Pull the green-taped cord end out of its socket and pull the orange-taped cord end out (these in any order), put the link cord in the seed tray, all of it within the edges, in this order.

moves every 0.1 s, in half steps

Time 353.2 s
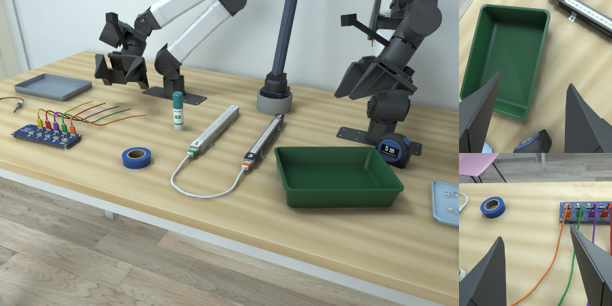C530 R424583481488538408401498512075 L558575438450579463490537592075

hold
R502500498502498502500 L500500500500502498500
R506500494506492506496 L498498498498506496497
R512500486512484514500 L496498498496514492500
R519504475521472523497 L494498496492522486496
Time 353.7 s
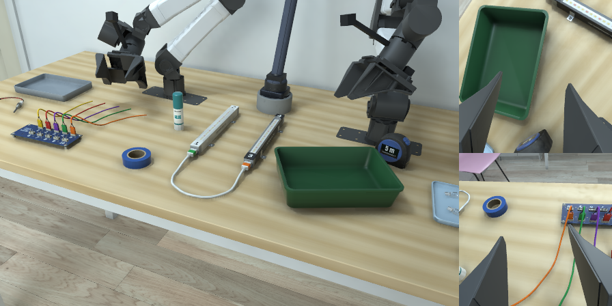C530 R425583480491539408400495507068 L557575438450579465493537593068

R529508465527460535500 L490498492487534480500
R537514459533450545496 L486496488481546475496
R543520455538440555500 L479496481477556471500
R547524455538434563496 L475498477471566467495
R549526456538428567500 L471502475469572465500
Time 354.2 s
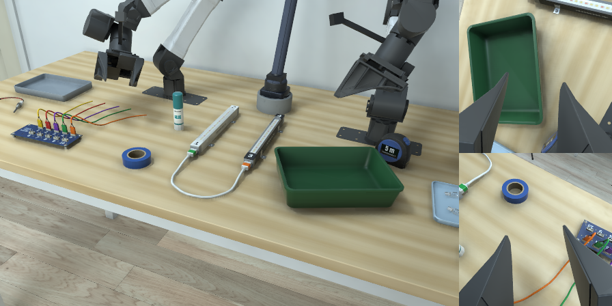C530 R433582470510554416409471470060 L553574437453584475525541588059

R551528460536424569496 L467508475465576465496
R553528464534422571500 L463512475465576465500
R557530468530420573496 L459516473463578465495
R559532472528416573500 L453518471463578467500
R557532476524414575496 L449520472461580469496
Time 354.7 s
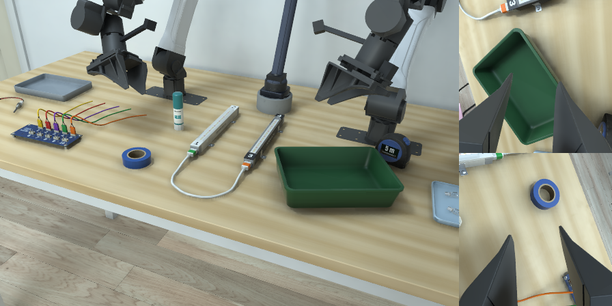C530 R444584461523572434453449428048 L545577435460590482569543558046

R555532478522412575500 L443524472461580469500
R555530480518410575496 L439526474461580471495
R555528480516406576500 L437532476463582471500
R555526482512404578496 L435536478463582473497
R555526482510402578500 L431542482463580473500
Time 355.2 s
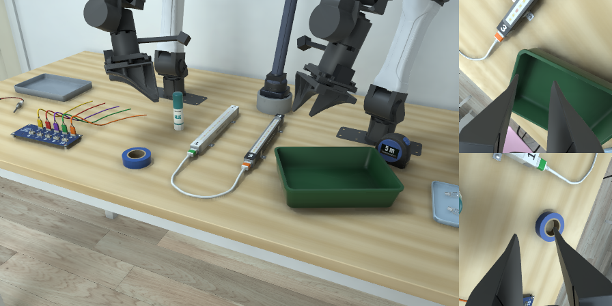C530 R458587453522585452522448417040 L533583433468593485593534511038

R558526484508400578497 L427544484463578475500
R559528480506402576500 L421548484467568479500
R563532478504404572500 L417554479474556485500
R561540472504418562500 L419554476480542491500
R559550464503434548500 L425552476484530496500
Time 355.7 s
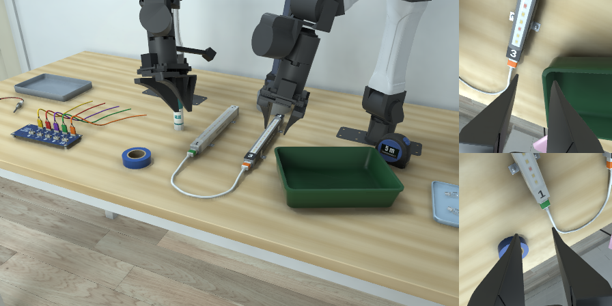C530 R474591448511592464580470448037 L519593432474595483594521472038

R549550462503454534500 L437540478488522498500
R537542463503472522500 L453528481
R525528467498484512500 L468516485492510502500
hold
R504506484496496504500
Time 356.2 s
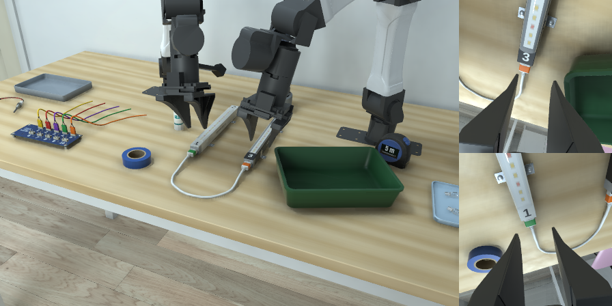C530 R481598443507594468590480462037 L512598430473595482591519464038

L492500494
L494500494496502502497
R494502486498498504500 L488502490492502500500
R489508478502498506500 L476506485486502498497
R483516469506500508500 L461512477478502495500
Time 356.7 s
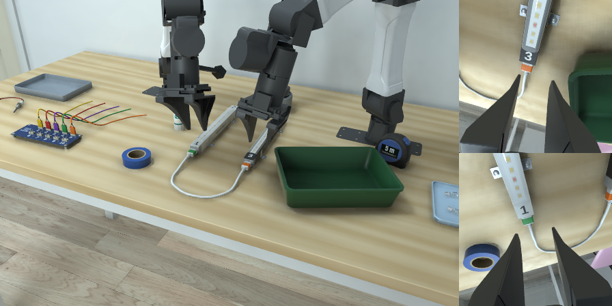C530 R481599441506594468591481462037 L510599430474594480591518462033

R477526465510500510500 L447516470470502493500
R473534469512500510500 L449524464468500493500
R477542481512498510500 L459534463470498495500
R484548490 L473542469
R488552498 L485546474
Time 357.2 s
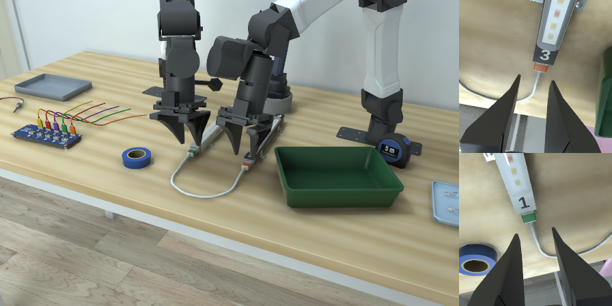C530 R478605436502596474591487461037 L504605426478592467591508459033

R492548500 L491548482
R494544496 L494544488492498502500
R498532492 L492532490
L490520490
hold
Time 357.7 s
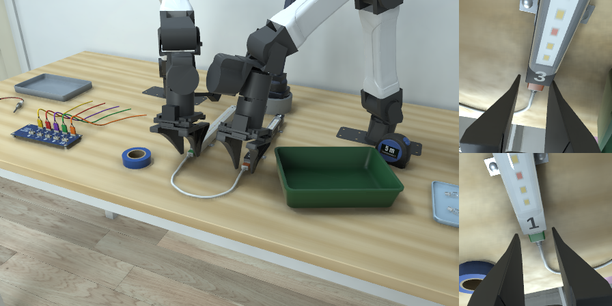C530 R477612437502597475591488461037 L504611425479591465591506460033

hold
R496504494496500502463 L494502494498500502467
R496504496
hold
hold
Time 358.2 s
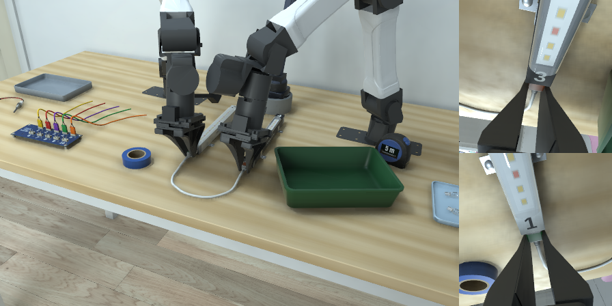C530 R478612436502597474591488461015 L504612425479591465591506460015

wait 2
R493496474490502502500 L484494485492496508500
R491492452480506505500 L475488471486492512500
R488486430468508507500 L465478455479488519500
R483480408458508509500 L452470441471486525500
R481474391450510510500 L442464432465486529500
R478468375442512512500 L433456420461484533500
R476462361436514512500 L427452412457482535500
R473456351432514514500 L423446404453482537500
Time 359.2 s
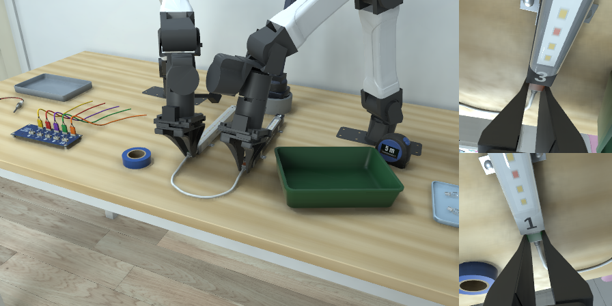C530 R477612435502596473591487460015 L504611423479590462592505462015

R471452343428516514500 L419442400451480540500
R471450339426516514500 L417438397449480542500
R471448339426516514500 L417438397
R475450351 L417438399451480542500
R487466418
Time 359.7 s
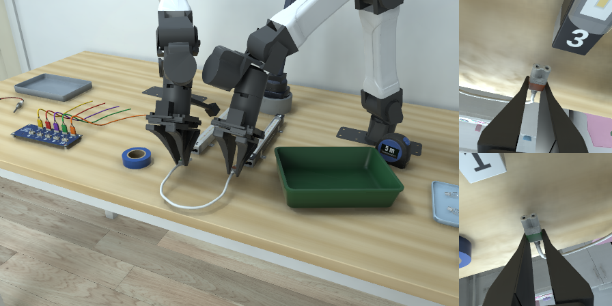C530 R474608419495586449590482460016 L496606413471580447593511466016

hold
hold
hold
hold
R502486492 L500484494498496506500
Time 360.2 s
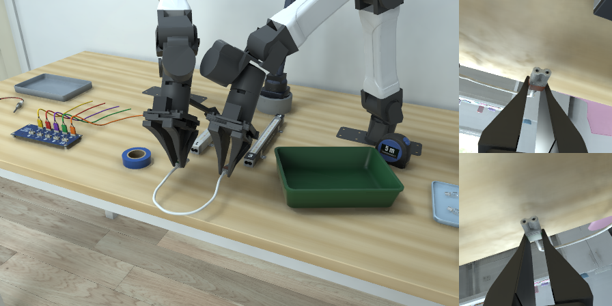C530 R473606415493583444589480460015 L494604410469575442593514467015

R508472494 L508470496500494506500
R516446498498500498500 L522446497502492508500
R524426505502500496500 L538426503506490508500
R540412513504498496500 L560420512510486506500
R557416522508498494500 L579424522514482504500
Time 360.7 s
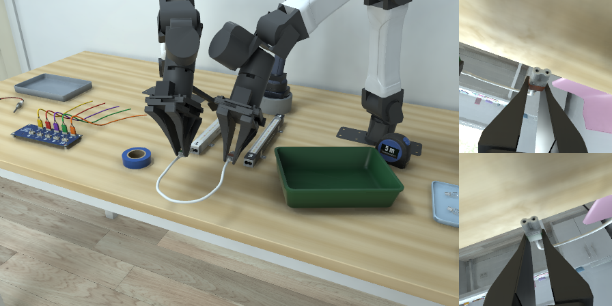C530 R477596412495580441590477462015 L497593409467573440594519471015

R575442534512496494500 L603450533518474501500
R589466541514496494500 L623476538520468501500
R601488545514496494500 L639498544522464501500
R607498541514496494500 L643506546520460501500
R611504535512498494500 L641506546518458503500
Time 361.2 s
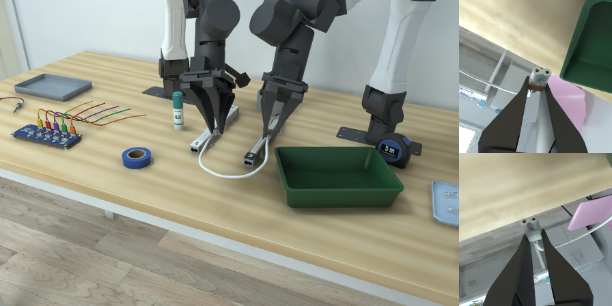C530 R495587417503582443591474467015 L517585414474576441596525489015

R613504531510498492500 L641504546516456506500
R613502527508500492500 L641502546514454506500
R611504525508500494500 L639504544514454506500
R607510521512500494500 L637514542516456504500
R601520521518500495500 L633526540522458501500
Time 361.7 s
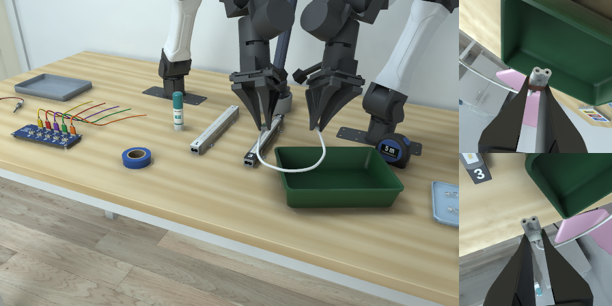C530 R518586421510584446591470471015 L542584421483579441594531515015

R587536523526500495500 L621540540528464501500
R571548528532498497500 L603550541534470501500
R551550530532498497500 L577548538534480501500
R533540529528500499500 L549540534530488501500
R517526525522500499500 L525526527
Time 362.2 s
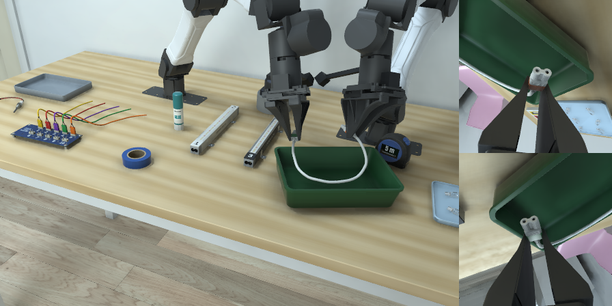C530 R533593422514589457591471470015 L561591425495587451588527539015

R507514518 L511514520514502502500
hold
hold
R500506508
hold
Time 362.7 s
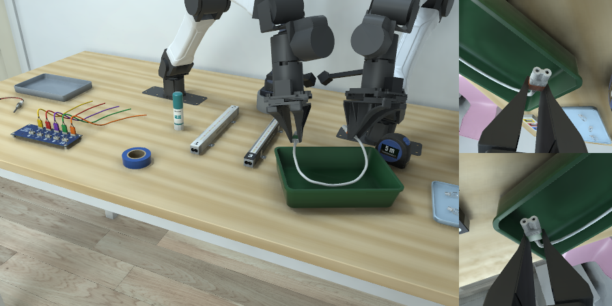C530 R533594424514591462591473468015 L562593427494589456588526541015

hold
R502508500506500500500 L504506500506502500500
R504514492510500498500 L506512490510504502500
R504520484516498496500 L509518478516506506500
R503526478520496495500 L507522468520508509500
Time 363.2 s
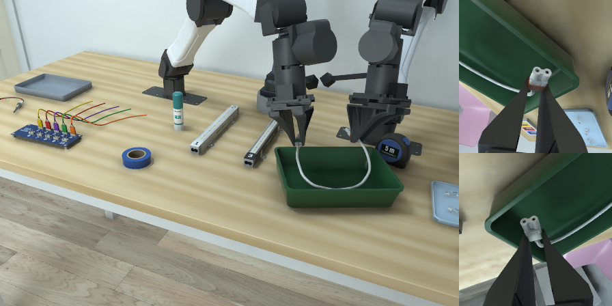C530 R534595421515592464590472467015 L565595426495592461587523544015

R499532480524494495500 L503524462518512513500
R498536486526492495500 L499524460516514513500
R494544500 L495528466510514512500
R492550510516494502500 L493534474502512508500
R492552516508496504500 L491540482494510506500
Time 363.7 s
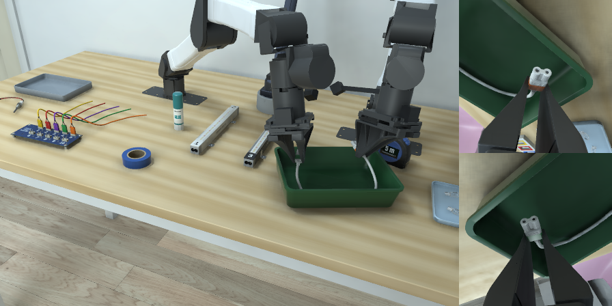C530 R534603417517595474591474466015 L566601420490595472587522544015

R498554506498498504500 L494548488490506502500
R506542492488500500500 L494546486486504500500
R511534480482502499500 L493542482484500498500
R509526478 L495530478
R507516478486502498500
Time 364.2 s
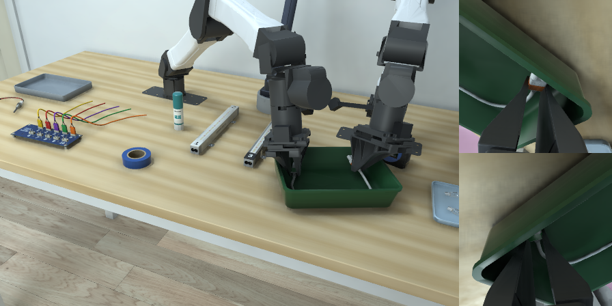C530 R534611419516595473591475467015 L566610421490594469588523541015

L497506480
hold
hold
hold
hold
R500504486494502500510 L498500494498498500510
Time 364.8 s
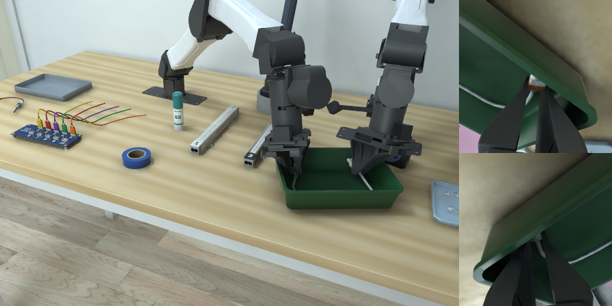C530 R534611419517595472591474468015 L566610419490594466588524541015

R500504486494502500509 L498500494498498500509
L502502496
hold
hold
R494498494 L504492500
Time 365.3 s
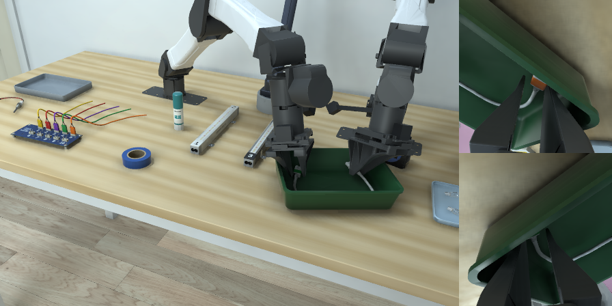C530 R535611418518594471591473468024 L565610419490593465588525541024

R492486494 L504480500
R490462494 L506458502
R488438494 L508440504500498500503
R484422502 L512428512
R478420515502502504512 L519424519504500498509
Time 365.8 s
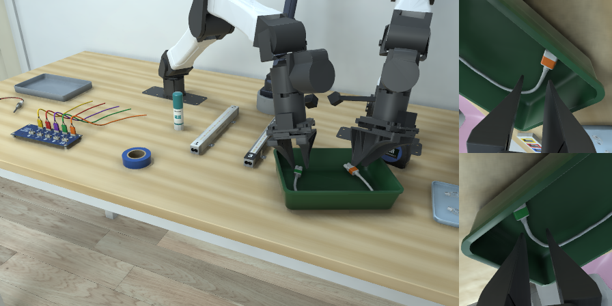C530 R535602415519592466590470469024 L565602416489592461587528541027

R463426533504500506500 L531424539506502498500
R450426550504500504516 L544422559506502498510
R440420556498500502500 L554428574504504500500
R438426556496500498503 L557434582504506500504
R449438546494498496500 L548450579
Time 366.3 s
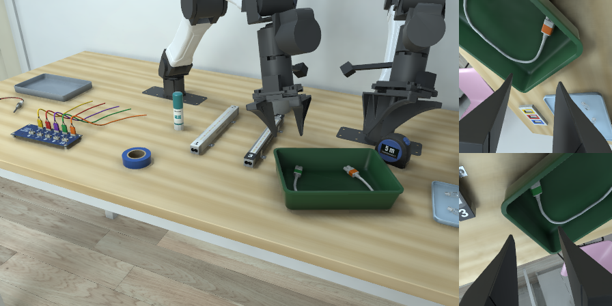C530 R527588423518593468590471467050 L572585421489589456585532542050

R465452527492498496500 L536464567508508500500
R482468513 L520480551
L509490536
R500490500
hold
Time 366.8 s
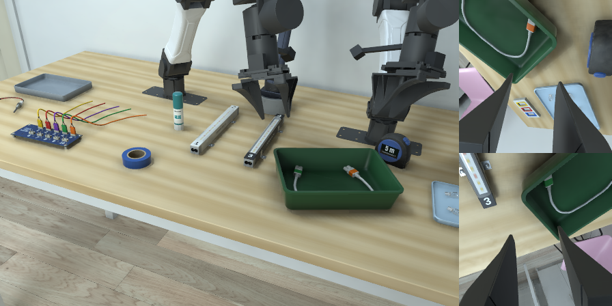C530 R522582427518592465590470468050 L577580428488590458586530541050

hold
hold
hold
hold
hold
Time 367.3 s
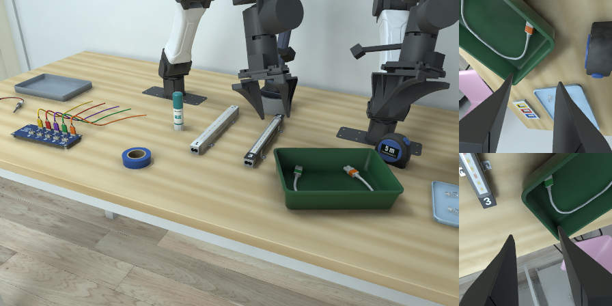C530 R522582427518592465590470468050 L577580429488590459586530540050

hold
hold
hold
hold
hold
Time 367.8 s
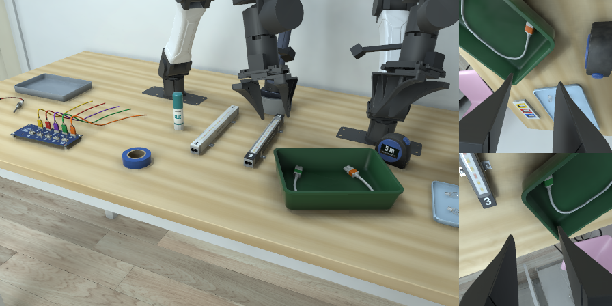C530 R522582427518592465590470468050 L577580429488590459586530540050

done
